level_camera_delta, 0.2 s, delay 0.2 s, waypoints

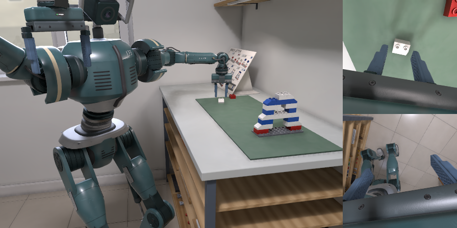R -250 72 614, 0 100 0, -69 0 -72, 110. L 270 376 1480, -1 100 -1, 99 1 -14, 45. Base. Camera 1266, -1 31 95, 100 4 0

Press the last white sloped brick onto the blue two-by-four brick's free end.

R500500500 L502522497499501500500 B500500500
